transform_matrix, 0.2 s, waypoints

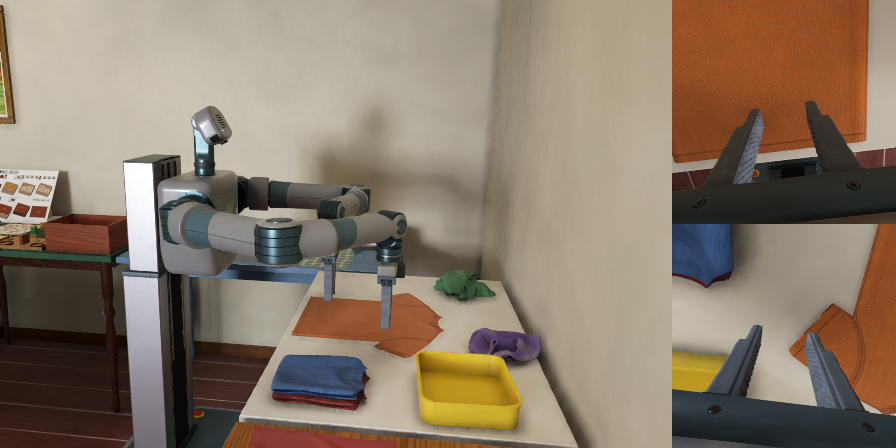R 641 -267 894, 0 -3 -100, 1 100 -3, 49. L 458 -35 874, 0 1 -100, 1 -100 -1, 49. Base. Camera 688 -1675 1472, -13 97 -22, 99 13 2
right matrix: -1.000 0.009 -0.005 0.641 0.009 1.000 -0.028 -0.267 0.004 -0.028 -1.000 0.894; gripper: 0.049
left matrix: 1.000 0.007 -0.001 0.458 0.007 -1.000 0.008 -0.035 -0.001 -0.008 -1.000 0.874; gripper: 0.049
base: 0.000 0.000 0.000

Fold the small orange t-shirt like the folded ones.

right matrix: -1.000 0.006 0.003 0.667 0.006 1.000 -0.017 -0.246 -0.003 -0.017 -1.000 0.869; gripper: 0.046
left matrix: 1.000 0.006 -0.001 0.426 0.006 -1.000 0.006 -0.077 -0.001 -0.006 -1.000 0.859; gripper: 0.046
